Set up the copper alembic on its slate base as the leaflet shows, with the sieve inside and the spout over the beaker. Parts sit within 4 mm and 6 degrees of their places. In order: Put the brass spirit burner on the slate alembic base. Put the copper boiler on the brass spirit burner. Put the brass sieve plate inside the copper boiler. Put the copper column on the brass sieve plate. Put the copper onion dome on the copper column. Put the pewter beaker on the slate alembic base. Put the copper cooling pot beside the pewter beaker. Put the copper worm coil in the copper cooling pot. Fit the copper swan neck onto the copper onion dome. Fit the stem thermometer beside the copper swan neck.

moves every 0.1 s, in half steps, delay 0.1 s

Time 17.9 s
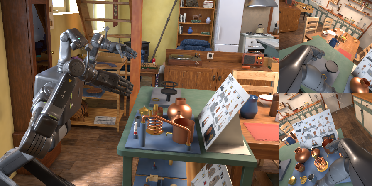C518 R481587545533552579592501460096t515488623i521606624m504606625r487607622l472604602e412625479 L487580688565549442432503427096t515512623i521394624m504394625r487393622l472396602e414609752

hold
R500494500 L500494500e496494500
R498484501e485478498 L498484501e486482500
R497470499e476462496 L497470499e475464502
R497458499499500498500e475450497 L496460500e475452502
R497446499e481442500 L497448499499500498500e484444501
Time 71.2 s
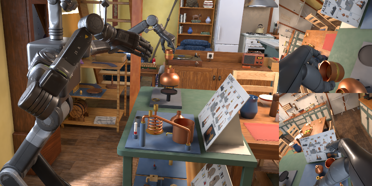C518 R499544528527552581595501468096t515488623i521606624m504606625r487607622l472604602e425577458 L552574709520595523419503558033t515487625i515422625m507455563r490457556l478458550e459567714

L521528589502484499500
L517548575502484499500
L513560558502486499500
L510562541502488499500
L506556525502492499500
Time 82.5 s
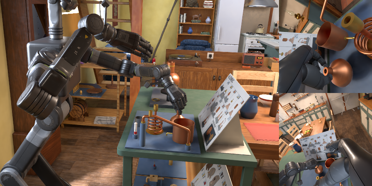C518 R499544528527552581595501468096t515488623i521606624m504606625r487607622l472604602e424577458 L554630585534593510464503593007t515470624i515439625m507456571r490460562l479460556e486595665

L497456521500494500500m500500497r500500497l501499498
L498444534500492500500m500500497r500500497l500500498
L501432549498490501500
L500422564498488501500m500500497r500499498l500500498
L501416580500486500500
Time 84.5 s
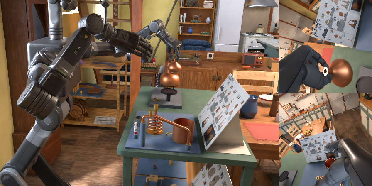C518 R499544528527552581595501468096t515488623i521606624m504606625r487607622l472604602e424577458 L556577671526594524426503567007t515470624i515439625m507455563r490458556l478458551e467570708

L499466614503484501500
L499468614503484501500
L500470616502484499500
L502474615500486500500
L501482613500486500500
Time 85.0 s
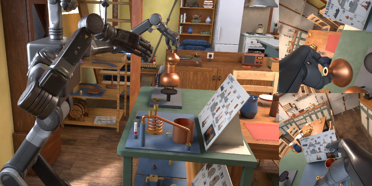C518 R499544528527552581595501468096t515488623i521606624m504606625r487607622l472604602e424577458 L556570701522594528418503557007t515470624i515439625m507455563r490458556l478458551e463565711

L501490610500484500500
L500500602502484499500
L501506584502488499500
L500510564502492499500
L500510545502492499500t502486496r500499499
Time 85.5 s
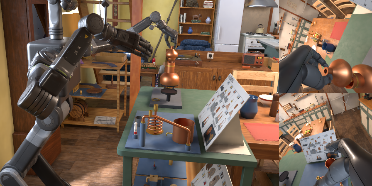C518 R499544528527552581595501468096t515488623i521606624m504606625r487607622l472604602e424577458 L557570726518594529412503547007t515470624i515439625m507455563r490458556l478458551e463562711

L498506527
L498502511
hold
hold
hold
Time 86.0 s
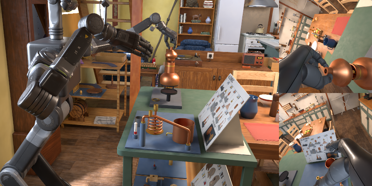C518 R499544528527552581595501468096t515488623i521606624m504606625r487607622l472604602e424577458 L557571731518594530410503544007t516469624i515439625m507455563r490457556l478458551e463562711

hold
L498496497
L497496495
hold
hold
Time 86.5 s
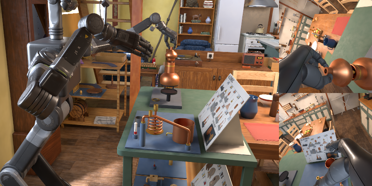C518 R499544528527552581595501468096t515488623i521606624m504606625r487607622l472604602e424577458 L557571731518593531410503544007t516469624i515439625m507455563r490457556l478458551e463562711

hold
L499504498
L501510497503500501500e496504505
L499512498e493504507
L499510498
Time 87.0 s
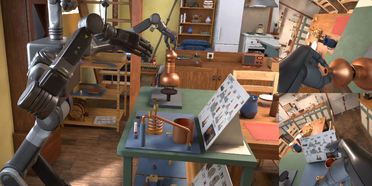C518 R499544528527552581595501468096t515488623i521606624m504606625r487607622l472604602e424577458 L557573731518593532410502544007t516469624i515439625m507455563r490457556l478458551e462563712

L497510499
L497510499
L497512499
L499512498
L498506497
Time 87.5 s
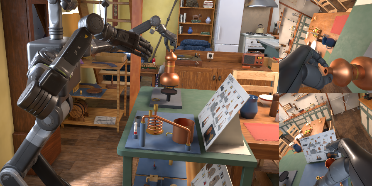C518 R499544528527552581595501468096t515488623i521606624m504606625r487607622l472604602e424577458 L557577731518593532410502544007t516469624i515439625m507455563r490457556l478458551e461565713

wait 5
L498500501
hold
hold
Lt500490497i501510497
L500498500t500496499i500503499
Lt500501500i500499500
Lt500501500i500499500
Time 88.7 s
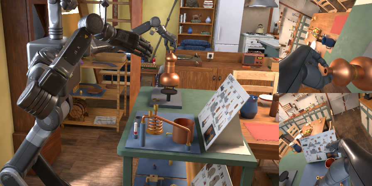C518 R499544528527552581595501468096t515488623i521606624m504606625r487607622l472604602e424577458 L557577731518593532410502544009t516470624i515438625m507455563r490457556l478458551e461565713

L497494499t500502500i500499500
L497488499t500502500i500498500
L497466495t500506500i500493500m500500502r500501501l500501501
L494448483500504500500t500511500i500488500r500501502l500501504
L481460448500510500500t500515500i500484500m500501507r500502506l500501503
L467490414500516500500t500511500m500500506r500501504l501501506
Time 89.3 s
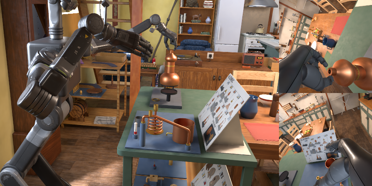C518 R499544528527552581595501468096t515488623i521606624m504606625r487607622l472604602e424577458 L556571729518593531411502546022t516479624i515428626m507455564r490458557l478459553e462563712

L457512395500520500500i500494500m499500506r500503504
L456520393498520501500m499500505r500502503e462526526
L456524393497520502500r500501503l500500502e466520521
L459528394497520502500m500501503r500500502e475514516
L461530394498520501500r500500502
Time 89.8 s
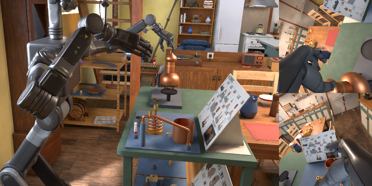C518 R498544528527552581595501468096t515488623i521606624m504606625r487607622l472604602e424577458 L547574703523593528420502560035t516488624i515419626m506456573r490461564l479460559e453569718

L460532393499522503500r500500502l500501501
L460532395498520504500r500499501
L460532395497520502500r500499501
L461532397498520501500
L460536395498522501500
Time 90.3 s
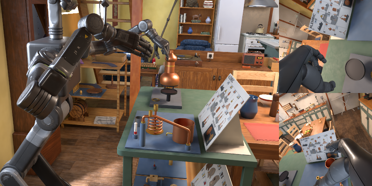C518 R499544528527552581595501468096t515488623i521606624m504606625r487607622l472604602e424577458 L537582677526594523431501573035t516488624i515419626m506457574r490460566l478461560e451573719

L461536397498520501500
L461538397498520501500
L462538399498520501500e519514488
L462538399497522502500
L461538401498520501500
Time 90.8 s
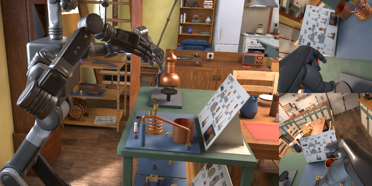C518 R499544528527552581595501468096t515488623i521606624m504606625r487607622l472604602e425577458 L527592650529594518445501584035t516488624i515419626m506457574r490460566l478461560e455577716

L461540401498520501500
L463544400498520501500
L463548400498520501500
L462548403498520501500
L463550405498520501500
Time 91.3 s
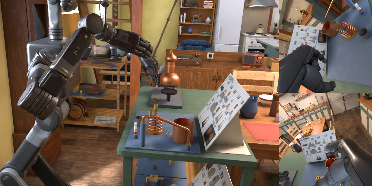C518 R499544528527552581595501468096t515488623i521606624m504606625r487607622l472604602e425577458 L518603625531594512460502592035t516488624i515419626m506457574r490460566l478461560e465584707

L464552407498520501500
L464554409498520501500
L465560411498520501500
L467566414498520501500
L470574422498520501500
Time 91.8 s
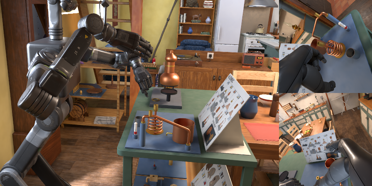C518 R499544528527552581595501468096t515488623i521606624m504606625r487607622l472604602e425577458 L509618601531595505477502597035t516488624i515419626m506457574r490460566l478461560e473595693

L473576434498520501500
L482570457498516501500
L491558478497512499500
L497534495
hold
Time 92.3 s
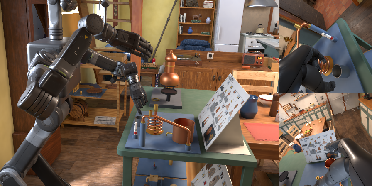C518 R499544528527552581595501468096t515488623i521606624m504606625r487607622l472604602e425577458 L505635589531595500491503600034t516488624i515419626m506457574r490460566l478461560e473604687

L499498503500500500500
hold
L498498501
L498502501
L498512504
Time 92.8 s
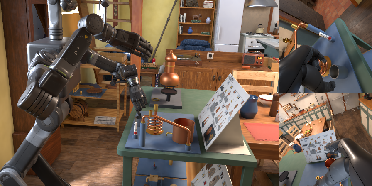C518 R499544528527552581595501468096t515488623i521606624m504606625r487607622l472604602e425577458 L504635588531595500491503600034t516488624i515419626m506457574r490460566l478461560e473604687

L498522504
L498528504e490506506
L499528503499502498500
L499522503
L498514504
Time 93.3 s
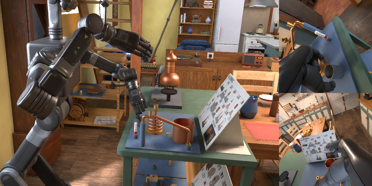C518 R499544528527552581595501468096t515488623i521606624m504606625r487607622l472604602e424577458 L504642589531595500492503600034t516488624i515419626m506457574r490460566l478461560e470606688

L499504503
hold
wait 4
L500498504
hold
hold
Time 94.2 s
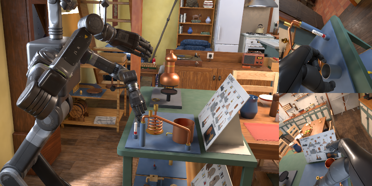C518 R499544528527552581595501468096t515488623i521606624m504606625r487607622l472604602e424577458 L504643589531595500492503600034t516488624i515419626m506457574r490460566l478461560e470606688

hold
Lt500497500i500503500
Lt500495500i500505500
hold
Lt500496500i500505500
Lt500496500i500506500
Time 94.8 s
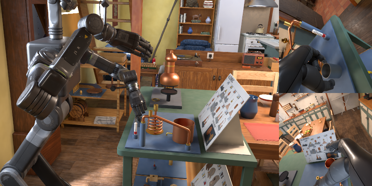C518 R499544528527552581595501468096t515488623i521606624m504606625r487607622l472604602e424577458 L504643589531595500492503600027t516483624i515424626m506457574r490460566l478461560e470606688

hold
Lt499496500i499506500
Lt499496500i499501500
Lt500501500i500502499
Lt500497500i501506499m500500499l501500499
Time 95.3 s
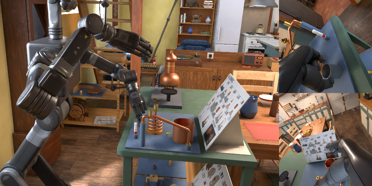C518 R498544528527552581595501468096t515488623i521606624m504606625r487607622l472604602e424577458 L504643589531595500492503600022t515480624i515428626m506457574r490460566l478461560e470606688

Lt501492499i502511498m500500497r500500497l501500497
Lt501488498i502512498
L499496506m500500497r500500497
L501490513t501487497i501512497m500500497r500500497l501499497
L505480523500498500500m500500497
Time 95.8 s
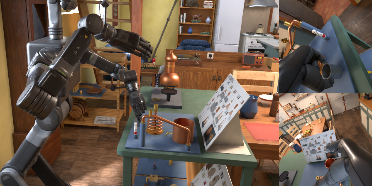C518 R499544528527552581595501468096t515488623i521606624m504606625r487607622l472604602e424577458 L504642590531595500492503600020t515479624i516430626m506457570r490460562l479461556e470606689

L510472539t501488498m500500497r500500497
L514468555500496500500m500500497r500500497l500500498
L520464577500494500500
L525462591500494500500m500500497r500499497l500500498
L528468603500494500500
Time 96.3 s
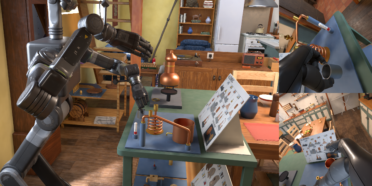C518 R499544528527552581595501468096t515488623i521606624m504606625r487607622l472604602e424577458 L509635605531595501488503599021t515479624i515431625m506457566r491460558l479460553e465598700

L529476609500494500500
L530484611501494502500m500499498r499499499l500499499
L530488611501494502500
L531490613500494500500
L531492613500494500500m500499499r500498499l500499499
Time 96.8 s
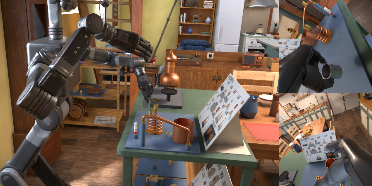C518 R499544528527552581595501468096t515488623i521606624m504606625r487607622l472604602e424577458 L516630632531595502483503599021t515479624i515431625m506456563r490459557l479459552e452589715

L531492613500494500500
L532494610500494500500
L531498613500494500500
L530502611503494501500
L531508608503494501500
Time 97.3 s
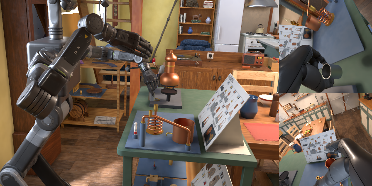C518 R498544528527552581595501468096t515488623i521606624m504606625r487607622l472604602e424577458 L525630661531595504478503597021t515479624i515431625m506455562r490457556l478458551e441583722

L529514602500494500500
L525518591500494500500
L521516574502494499500e495496503
L514516552e503496501
L511512536
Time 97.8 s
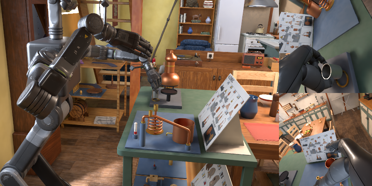C518 R498544528527552581595501468096t515488623i521606624m504606625r487607622l472604602e424577458 L531634682531595506474503596021t515479624i515431625m506455562r490457556l478458551e439582723

L505508518
L502502506500498500500
hold
hold
hold
hold
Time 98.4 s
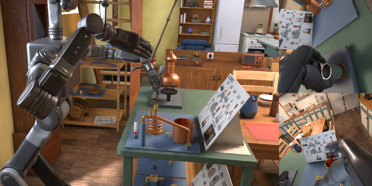C518 R498544528527552581595501468096t515488623i521606624m504606625r487607622l472604602e424577458 L531635684531595506473503596021t515479624i515431625m506455562r490457556l478458551e439582723

L499498498
hold
hold
L499498498
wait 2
L501502494507500503500
L502504489513500506500
L501506487516500506500
L502506492515500505500
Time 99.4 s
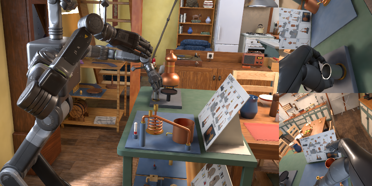C518 R498544528527552581595501468096t515488623i521606624m504606625r487607622l472604602e424577458 L532636683528595511473497596021t515479624i515431625m506455562r490457556l478458551e441583722

L501508494512500504500
L501508494508500502500
L500504496503500501500
L501500497497500499500t502487498i501511498
L499500503491500496500
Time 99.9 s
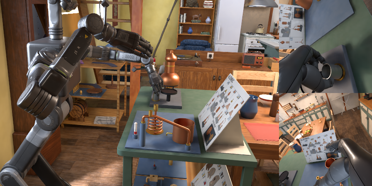C518 R499544528527552581595501468096t515488623i521606624m504606625r487607622l472604602e424577458 L532638682526595518473489596021t515479624i515431625m506455562r490457556l478458551e443583721

L497502507485500495500
L496506509483500496500
L497506507486500497500
hold
hold
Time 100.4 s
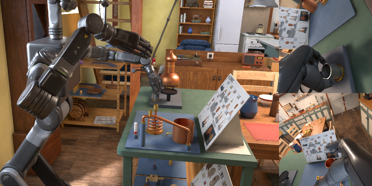C518 R498544528527552581595501468096t515488623i521606624m504606625r487607622l472604602e424577458 L532639683529595507473501596021t516479625i515430626m506455562r490457556l478458551e440584722

L500500500
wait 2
Lt500494499i501506499
Lt500501500i500501500
Li500499500
L500498500t500501500i500498500
L500496500t500502500i500498500
L500490500t500503500i500497500
L500482500t500508500i500491500m500501504r500501504l500500502
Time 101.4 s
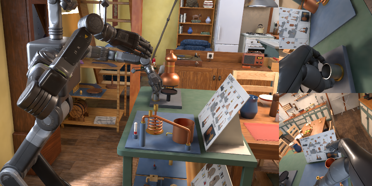C518 R499544528527552581595501468096t515488623i521606624m504606625r487607622l472604602e424577458 L532639683529595507473501596026t516482625i515427626m506455562r490457556l478458551e440584722

L500474500t499506500i500491500m500502507l500501503
L499466498m500501508r500502507l501502506
L499460498m500500507
L499454498m500500505r500500503l500500503
L500450500r500500502l500500502
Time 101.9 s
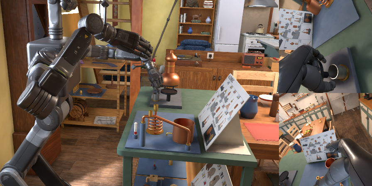C518 R498544528527552581595501468096t515488623i521606624m504606625r487607622l472604602e424577458 L531631683529595507473501596035t515488625i515418626m506456572r490459563l479460557e440581723

L500454500r500500502l500500502
L500464500m500500501
L499480498
Lr500501501l500501501
hold
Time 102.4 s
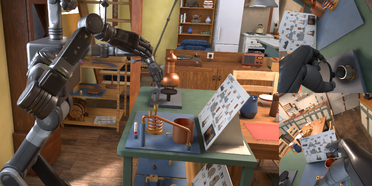C518 R498544528527552581595501468096t515488623i521606624m504606625r487607622l472604602e424577458 L531623683529595507473501596036t515488625i515418626m506457574r490460566l478461560e440580723

hold
Lt500501500i500497499m500500501
L500498500t500512500i501485497m499495511r499500506l501500501
Lt499529496i503471493m498475533r498492527l501500515
Lt499540487i505462486m498435538r496456547l497479541
Lt500536483i505467485m499422522r494423537l490439540
Lt500522485i504479488m500441503r498420511l490415507
